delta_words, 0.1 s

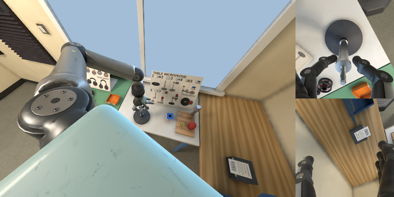R 639 340 -126, 0 100 0, -79 0 62, 126, tips 0 -75 145, 23 74 147, 0 74 147, -23 74 147. L -57 662 372, 0 100 -1, -83 -1 -56, 30, tips 0 25 145, 23 -102 129, 0 -23 146, -23 -103 129. Base. Head 38 55. Camera 813, 0 82 57, 100 0 0

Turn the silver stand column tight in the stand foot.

R right 0 tipaway 0 L right 0 ccw 17 close 11t500493500i500500500m500507500r500500500 B500500500 E499500
